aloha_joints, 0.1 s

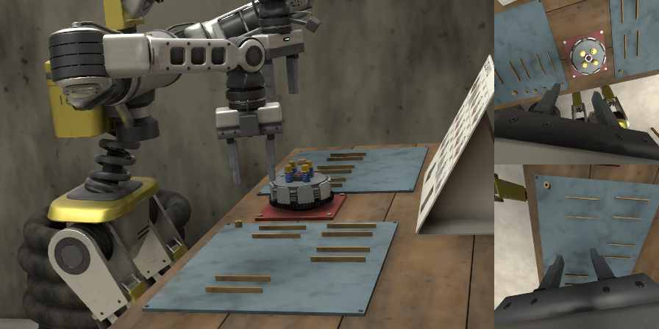R joints 119 63 -117 121 -80 82 126, 371 -261 137, 0 0 -100, 95 30 0, 50. L joints 108 27 -85 111 -70 97 -120, 348 55 236, 0 0 -100, -45 -90 0, 60. Torso joints 389. Base. Camera 801 -1585 471, -31 93 -22, 95 29 -10
[1.892, 0.466, -1.478, 1.936, -1.215, 1.684, -2.099, 0.55, 2.069, 1.101, -2.051, 2.104, -1.394, 1.440, 2.203, 0.45, 0.389, 0.000, 0.000, 0.000]

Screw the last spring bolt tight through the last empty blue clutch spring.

done
